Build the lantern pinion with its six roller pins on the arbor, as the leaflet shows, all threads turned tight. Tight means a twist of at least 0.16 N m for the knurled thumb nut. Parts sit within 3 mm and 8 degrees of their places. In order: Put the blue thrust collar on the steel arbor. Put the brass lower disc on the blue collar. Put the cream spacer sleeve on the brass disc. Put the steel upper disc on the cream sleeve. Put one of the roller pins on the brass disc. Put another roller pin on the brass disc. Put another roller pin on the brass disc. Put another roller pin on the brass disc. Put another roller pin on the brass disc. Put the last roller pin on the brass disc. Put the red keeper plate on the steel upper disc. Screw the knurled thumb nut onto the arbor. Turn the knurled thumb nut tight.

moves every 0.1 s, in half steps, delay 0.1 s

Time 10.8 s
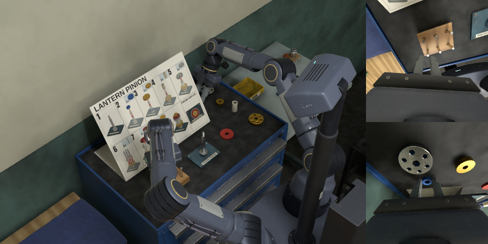C547 R504878639466588468569500428027e575810600 L474859525501600500593499537016e482784448

R517438486500476500500 L501498497
R535430473500470500500
R553430461500466500500
R565442450500466500500
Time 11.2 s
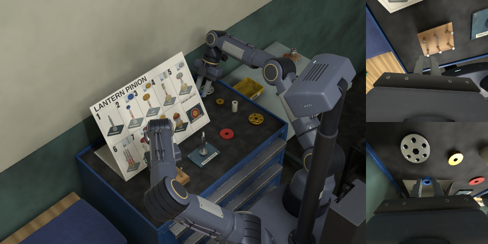C547 R507868637471588463579500439027e576808599 L474859525501600500593499537016e482784448

R567452442499466498500
R561454434499464498500
R543458425499462498500e536456475
R526460414500462500500e527458472
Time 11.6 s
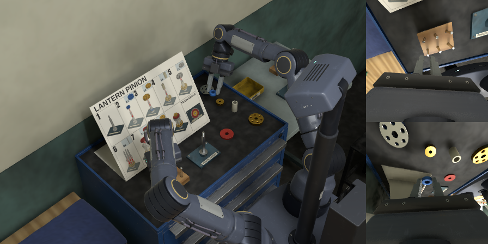C547 R520857626481589457591500459027e584795594 L474859525501600500593499537016e482784448

R507464408500462500500
R492468406500464500500
R478472404497464499500
R470474404497466499500
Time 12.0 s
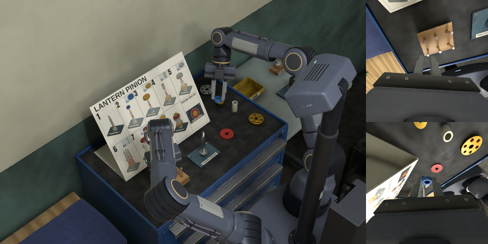C547 R522850608493589454599500485027e588787587 L474859525501600500593499537016e482784448

R468476408500468500500
R470476407500468500500
R470476407500468500500
R468476408500468500500
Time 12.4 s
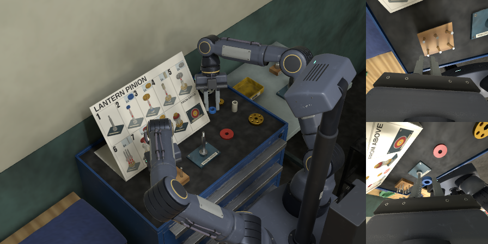C547 R516845589504588454600500509027e584784582 L474859525501600500593499537016e482784449

R469480412500470500500
R472486417498470501500
R483506444498474501500
R492522471500478500500
